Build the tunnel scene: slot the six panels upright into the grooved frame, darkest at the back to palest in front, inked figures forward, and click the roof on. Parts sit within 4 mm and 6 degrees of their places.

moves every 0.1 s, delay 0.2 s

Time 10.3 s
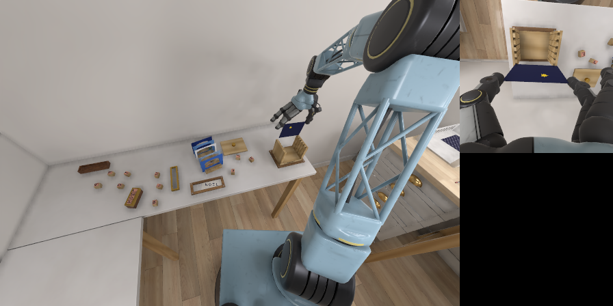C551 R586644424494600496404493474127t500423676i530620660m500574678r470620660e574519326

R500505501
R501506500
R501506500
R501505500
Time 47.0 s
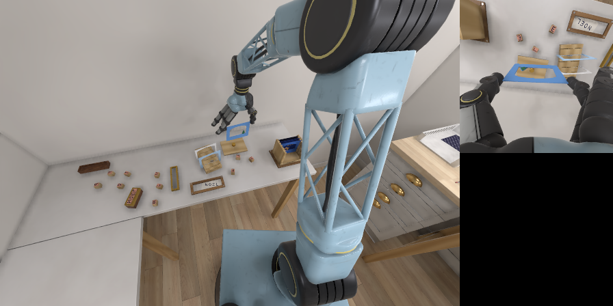C551 R516639413497600498407496462127t500422676i530618663m500573678r470620661e545512316

R559500498500503501500
R559499498499503500500
R559500498499503500500
R558500498499503500500
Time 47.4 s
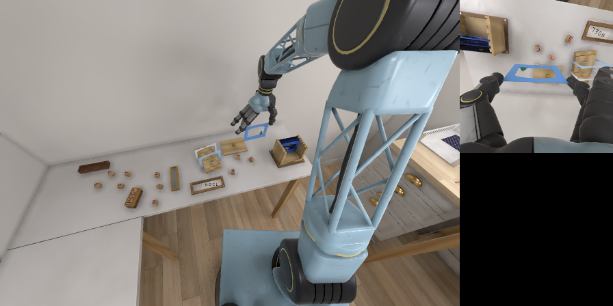C550 R540638412495600498406494467127t500422676i530618663m500573678r470620661e553510314

R558500498500503501500
R559500498500503501500
R558502498500503500500e514503504
R554505498499502500500
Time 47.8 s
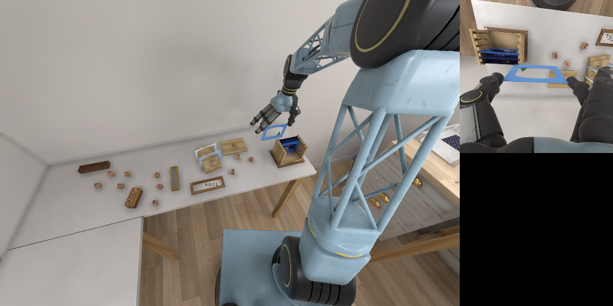C551 R564638412493600498405493471127t500422676i530618663m500573678r470620661e561511314

R547508498
R536512499500501499500
R522513499500501499500
R509509499
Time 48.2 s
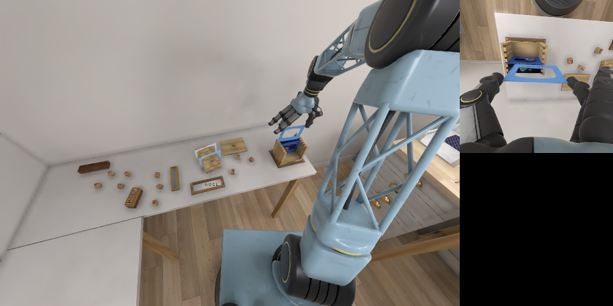C551 R585641411492600497404492473127t500422676i530618663m500573678r470620661e566513317

hold
hold
hold
hold
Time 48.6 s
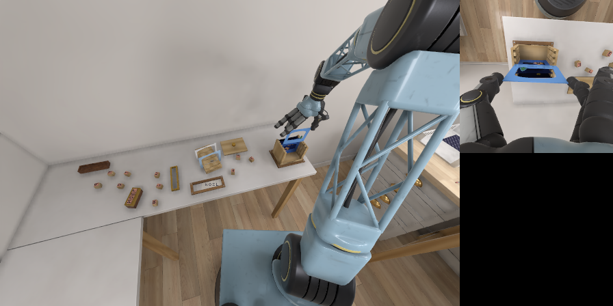C551 R589644411493600497404492474127t500422676i530618663m500573678r470620661e567513318

R500503500
R501505499
R501506499
R501505500
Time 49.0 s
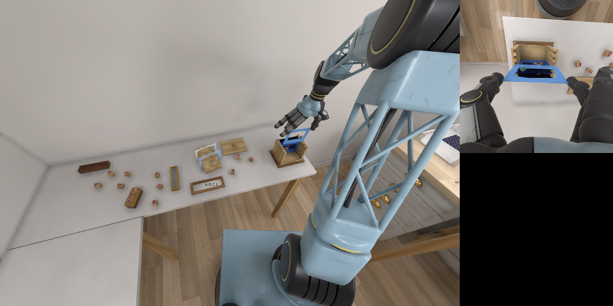C550 R589645411493600497404493474127t500422676i530618663m500573678r470620661e568514319

R500505500
R501505500
R502504500
R501503500500500499500
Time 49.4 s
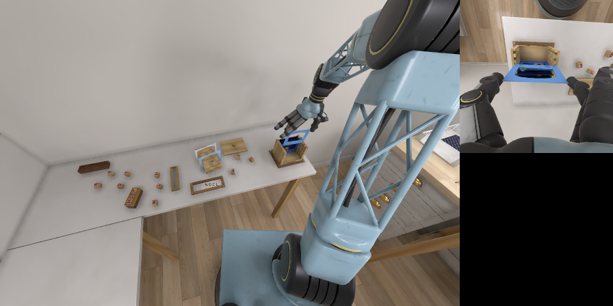C551 R589647411493600497404493474127t500422676i530618663m500573678r470620661e568514320

R499504500501500498500
R496505499501500497500r500501499
R496505499501500496500
R496505499501500496500
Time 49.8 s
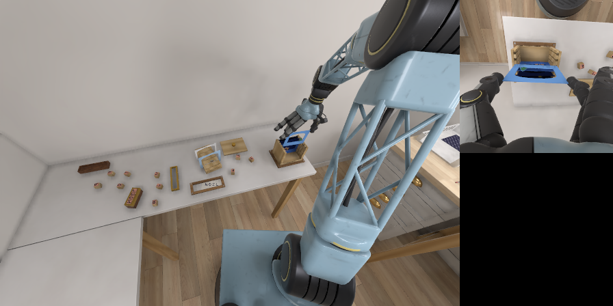C551 R589649411495600498404494474127t500422676i530618663m500573678r470620661e567514320

Rr500499500
Rr500499500
R501500500
hold
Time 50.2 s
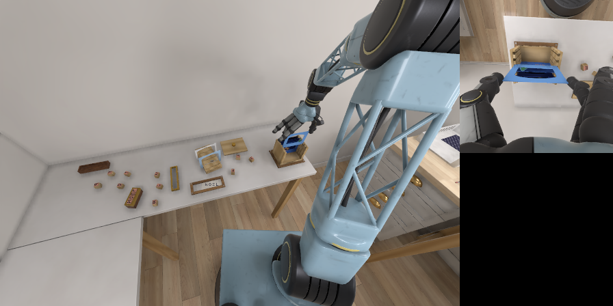C551 R588650410499600499404499474127t500422676i530618663m500573678r470620661e566514320

hold
R499505500
R498511500500500499500
R498519500
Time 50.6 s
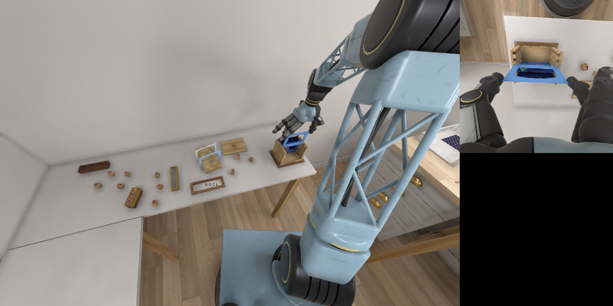C550 R588651410499600499404499474127t500422676i530618663m500573678r470620660e566514320

R499523500
R500527499
R501527500
R500524500
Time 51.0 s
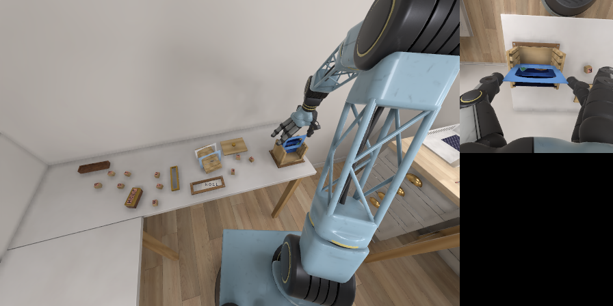C551 R587660410500600498404499474127t500422676i530618663m500573678r470620660e566517325

R500518499
R500510499t500501500i500502499m500499500
R500504499t500499500i500501500m500501500
R500501500
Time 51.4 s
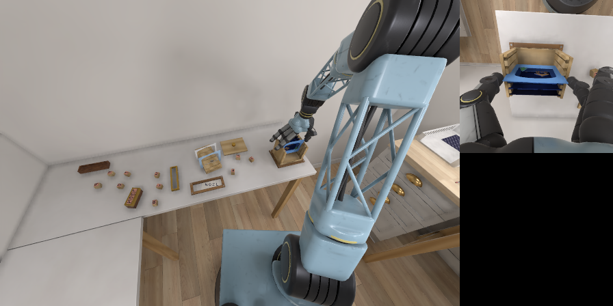C551 R588668410500600499404499474127t500422676i530618663m500573678r470620660e567519329

Rm500501500
Rt500498500i500499501m500501500
Rt500497500m500502500
Rt500495500i500502498m500507500r500502499
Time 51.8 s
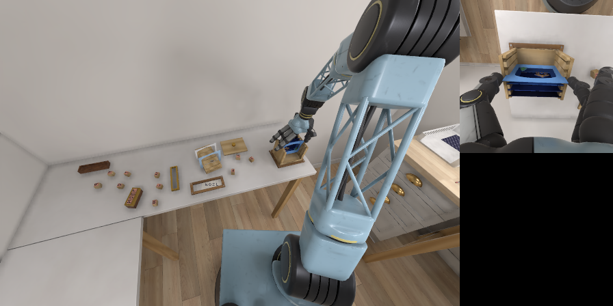C551 R588668410500600499404499474130t500421676i530618663m500574678r470620660e568520329

Rt500497500i500504496r500503498
Ri500505495r500504497
Ri500505496
Ri500507494
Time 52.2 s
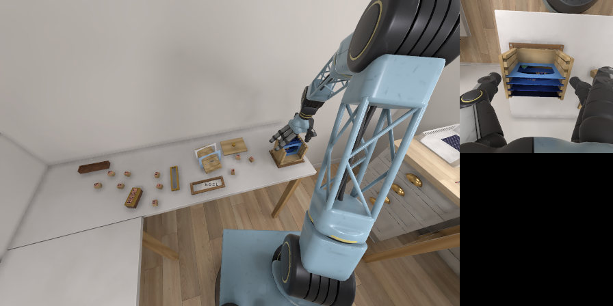C551 R588668410500600499404499474141t500417676i530617663m500581678r470623659e568520329

hold
hold
R498489500i500503497
R494479499
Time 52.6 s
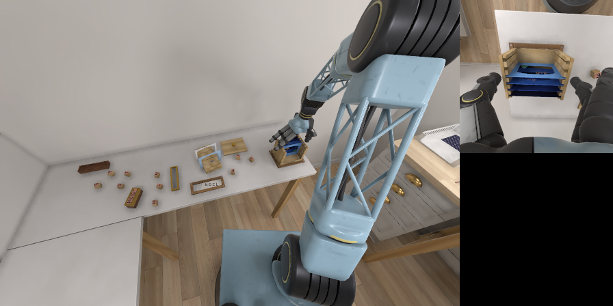C551 R588668410500600499404499474141t500416676i530622659m500581678r470624657e568520329

R484475498500499499500
R472480496500498500500i500504497
R459487495499498500500e480491488
R450492494500498500500i500503497
